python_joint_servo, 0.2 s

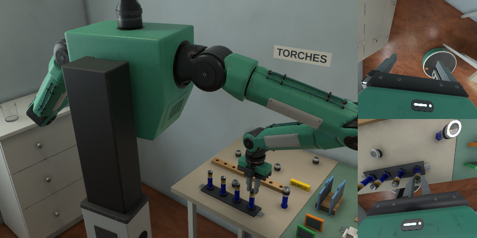R joints -1 77 -57 134 34 -63 79, 230 -346 881, 0 0 -100, -25 -97 0, 18. L joints 2 44 5 110 47 -110 10, 453 478 993, 0 0 -100, 0 -100 0, 110. Torso joints 816. Base. Camera -763 -580 1661, 79 42 -44, 45 -89 -4
right.servo_j([-0.020, 1.339, -1.001, 2.333, 0.598, -1.108, 1.384])
right.gripper.move(0.018)
left.servo_j([0.042, 0.760, 0.093, 1.912, 0.813, -1.920, 0.179])
left.gripper.move(0.110)
torso.move(0.816)
base.move(0.000, 0.000, 0.000)

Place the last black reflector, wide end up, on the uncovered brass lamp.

right.servo_j([-0.019, 1.338, -1.002, 2.331, 0.599, -1.107, 1.382])
right.gripper.move(0.041)
